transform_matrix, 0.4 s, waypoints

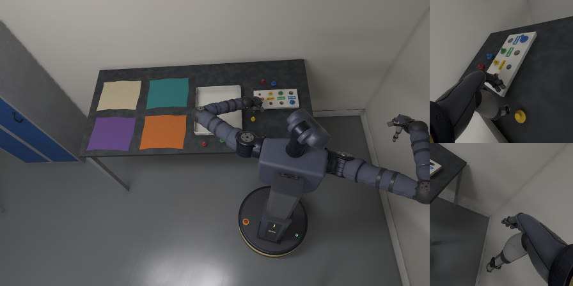R 373 -483 336, 0 0 -100, 100 0 0, 96, tips 15 -12 123, 21 106 124, 4 106 125, -13 107 122, -28 104 102. L 514 261 82, 0 -1 -100, -95 31 0, 40, tips 15 -19 125, 24 -74 125, 7 -75 125, -10 -40 66, -21 -39 59. Base. Camera -574 76 1734, 42 21 -88, 27 -96 -9
right matrix: -0.001 1.000 -0.001 0.373 1.000 0.001 0.002 -0.483 0.002 -0.001 -1.000 0.336; gripper: 0.096; thumb: 0.015 -0.012 0.123; index: 0.021 0.106 0.124; middle: 0.004 0.106 0.125; ring: -0.013 0.107 0.122; little: -0.028 0.104 0.102
left matrix: -0.311 -0.950 0.001 0.514 -0.950 0.311 -0.012 0.261 0.011 -0.004 -1.000 0.082; gripper: 0.040; thumb: 0.015 -0.019 0.125; index: 0.024 -0.074 0.125; middle: 0.007 -0.075 0.125; ring: -0.010 -0.040 0.066; little: -0.021 -0.039 0.059
base: 0.000 0.000 0.000

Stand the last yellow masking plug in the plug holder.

right matrix: -0.001 1.000 0.000 0.374 1.000 0.001 0.001 -0.483 0.001 0.000 -1.000 0.336
left matrix: -0.311 -0.950 -0.001 0.473 -0.950 0.311 0.000 0.273 0.000 0.001 -1.000 0.063
